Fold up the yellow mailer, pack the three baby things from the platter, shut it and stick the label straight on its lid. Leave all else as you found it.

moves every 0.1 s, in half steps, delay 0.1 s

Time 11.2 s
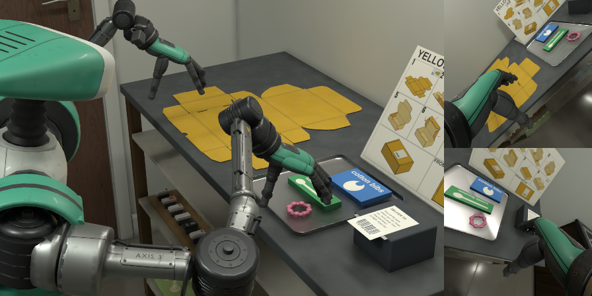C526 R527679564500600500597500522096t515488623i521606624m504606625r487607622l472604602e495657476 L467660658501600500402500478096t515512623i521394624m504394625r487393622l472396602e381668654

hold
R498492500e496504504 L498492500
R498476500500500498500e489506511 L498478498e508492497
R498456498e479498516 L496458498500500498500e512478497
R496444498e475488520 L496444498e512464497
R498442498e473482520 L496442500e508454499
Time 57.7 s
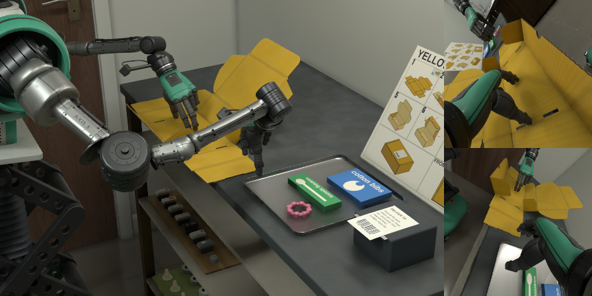C526 R510691627499600505475495597079t515500624i521594625m504594626r488595622l472594607e448657565 L466705713520598508452502588092t515507625i524400625m506399626r490460566l478461560e369664757

R504502500
Lt504497500
Rt503500500i500502500m500502500r500502500 Li501499499
Rt518514500i500506500m500515499r499511499l500508496 Li501500499
Rt518530500i502516496m500516498r498516497l499505498 Lt504496501i501499499
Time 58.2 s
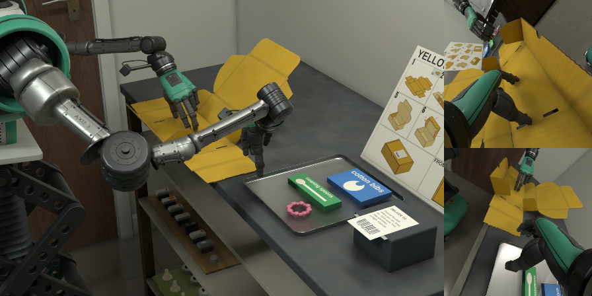C526 R510692627499600505475495597080t516500625i521594625m504594626r488595622l472594607e448657565 L466705713520598509452502588092t515507624i524400626m506399626r490460566l478461560e369664757

Rt515531498i502516495m501516497r498516496l497505498 Li501498498
Rt510535491i502515494m501516495r498515494l497505498 Li501497498
Rt506536484i502515493m500516494r498515493l498505497 Li501497497
Rt502533480i502514492m500515493r499515492l498505497 Li501496497
Rt498529477i501513492m500512495r499513492 Lt504495502i501496496
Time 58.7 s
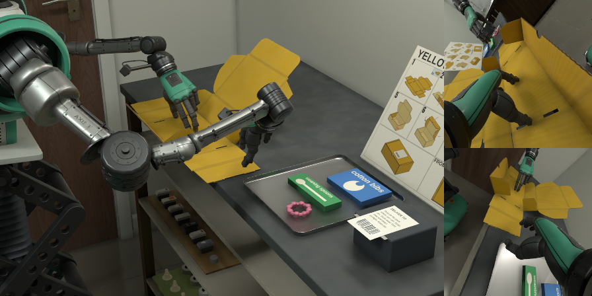C526 R510692627499600505475495597057t539548617i524618618m505622620r485621615l470602604e448657565 L466705713520598509452502588092t515507624i524399626m506399626r490460566l478461560e369664757

Rt497523478i501511492m500508497r499510494l499505497
Rt499515483i501510492m500506498r499507495l499505497 L498524502
Rt506508487i501507493m500506497r499505496l498505497 Lt504495501i500501501
Rt508504491i500505495m500506497r500504497l498505497
Rt509503492m500505497l498505496 Li500503502
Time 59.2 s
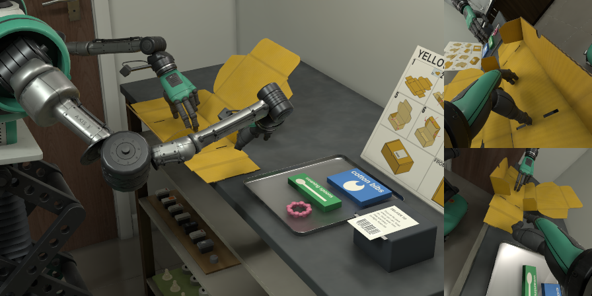C526 R510692627499600505475495597039t541583586i526636605m504637614r483637605l468608600e448657565 L466706713520597510452501587094t515507625i524396622m506400625r490460566l478461560e369664757

Rt508504492i500501499m500504498l498505496 Lm501501500
R482508501510504501500t506504492m500504498 Li500503502
R450516500524510504500t504503494m500504498l499505496 L500526502502498504500i500504502
R422522500536516505500m500503498l499504496e414516422 L500528502i500505502
R412522505543518507500l499504496 Lt504495501i499506502
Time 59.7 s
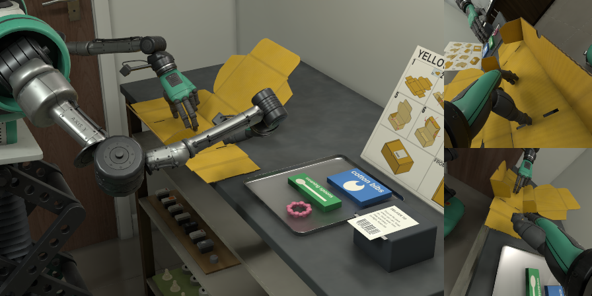C526 R505693627498599513478487597038t553589573i526638603m504645610r483640603l465615594e443659560 L466705713520598510452501587093t515507624i524396624m507400625r490460566l478461560e369664757

R406528505545520507500t500500499l498504496e378546451 Lm499500500
R404536499545524507500e354568477 Li499507502
R400548483542528505500l499504496 Lt505494501
R401564463536536501500 Li500507502
R406584449532542500500 Li500508502
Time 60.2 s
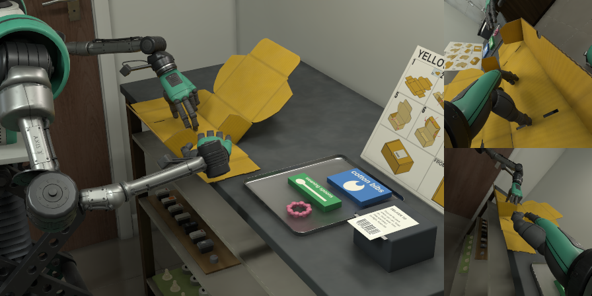C526 R481700627501587549498451587039t554589571i526638603m504647608r483640603l463620589e410670549 L466705713520598509452502588094t515507624i524397625m506400625r490460566l478461560e369664757

R418604450526544498500
R441620468522542496500 Lt505493502i499509502
R475630494516538497500e430536581
R505616518512530497500t499500500e481540572 Li499510502
R536574531506518500500 Lt506492502
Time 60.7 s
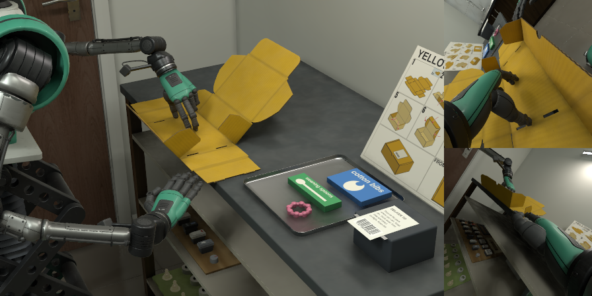C526 R464725618524574563526433569039t554589571i526638603m504647608r483640603l463621588e373680563 L466705713520598509452502588094t514508624i524398625m506400625r490460566l478461560e369664756

R549526532502508500500 Li500510502
R548488526e529516516 Li500510502
R535464513496496500500t499500499e520504499 Lt506491502i500511502
R524442502494488502500e522490470
R520428497490480505500t499500499r495502498 Li499512502
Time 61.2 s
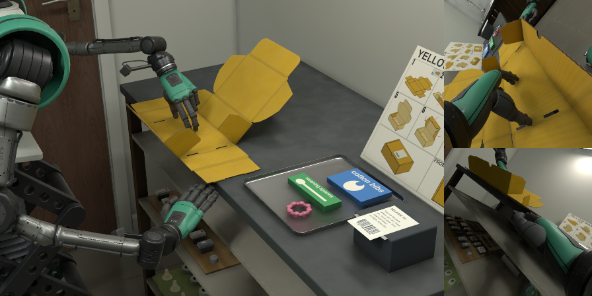C526 R473731624529572563530431565039t553589571i526638603m504647608r487638604l463621588e378686571 L466705713520598509452502588094t515508624i524398625m506400625r490460566l478461560e369664756

R520420499486472507500t499499500r489506494 Lt506490502
R518422503484466507500t501500501r493503496
R517424507484462505500t502500501m499502498r501500500 L498528504i499513502
R517426515486460503500m499503498 Lt506489502
R516432525486458503500i500503497m499503497r504498502
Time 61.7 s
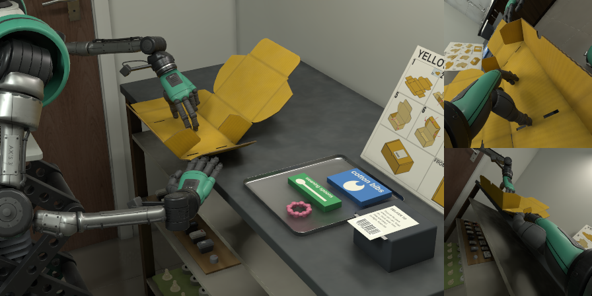C526 R476712624511580560514439578038t553589571i526637604m504646609r479641601l463621588e392679557 L466705713520598509452502588094t515508624i524398625m506400625r490460566l478461560e369664756

R515438535486460501500i500502498m500503497r502499501 Li500514503
R513446541488460501500i500501500m502503497
R510454547490464501500t501500500i500499501m503503497 Lt506489502
R504462554494468500500t502500501m504501498 Li499515503
R496474558498474500500i500502498m503500499 Lt506489502
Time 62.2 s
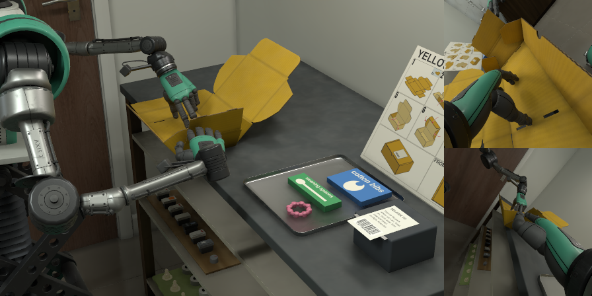C526 R478697632491586550485449585039t554589571i526639603m504648607r483640603l463621588e416673554 L466705713520598509452502588093t515507624i524398625m506400625r490460566l478461560e369664757

R489484561500482500500t499500500m502499501e538500521
R484492559500490500500m500499501 Lt506488502i499516502
R482496553i500500499m497498502
R487494537i500499501m496498503
R502484502t501500500i500498501m494499502 Lt506487503i499517503
